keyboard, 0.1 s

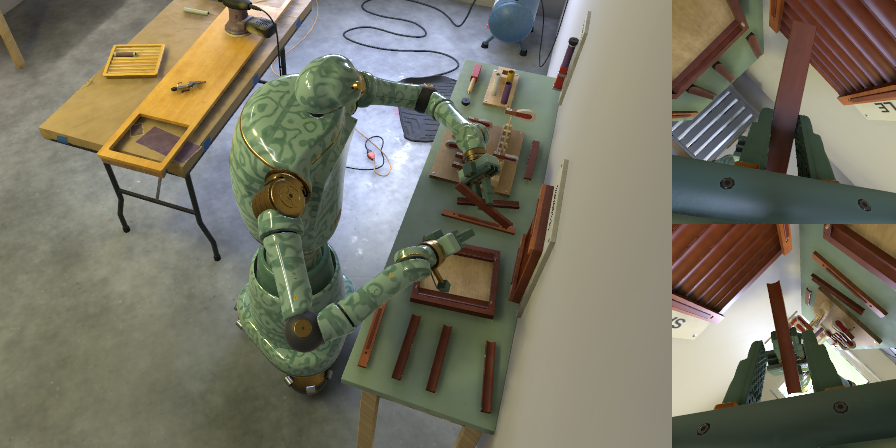R 326 1154 933, 71 30 64, -52 83 18, 36. L 402 1161 1056, 6 25 -97, 53 -83 -19, 23. Camera 1361, 0 76 65, 100 0 0

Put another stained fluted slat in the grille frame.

R> d1 r5 w15 i1 L> x10
